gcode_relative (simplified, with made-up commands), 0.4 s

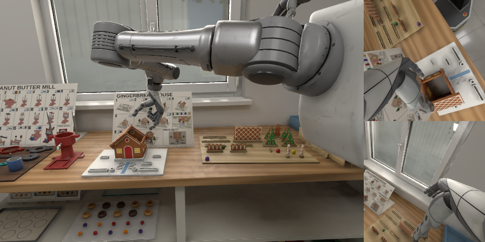R 539 -53 1396, 17 28 -94, 98 4 19, 104, tips 9 -10 133, 25 112 135, 7 113 135, -11 113 131. L 621 504 1026, 8 70 -71, -4 71 70, 52, tips 11 -5 134, 16 -99 135, 6 -47 80, -11 -44 71. Base. Camera -309 477 1281, 95 -15 -27, -16 -99 -2

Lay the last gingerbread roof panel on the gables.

T1 G91 G1 X0.3 Y-0.3 Z-0.1
T2 G91 G1 X8.7 Y-90.8 Z-3.9 A-8.1 B-4.3 C13.8 S29.9
T2 M100 (thumb) 2.0 -12.1 -0.1
T2 M100 (index) 0.0 14.1 -0.1
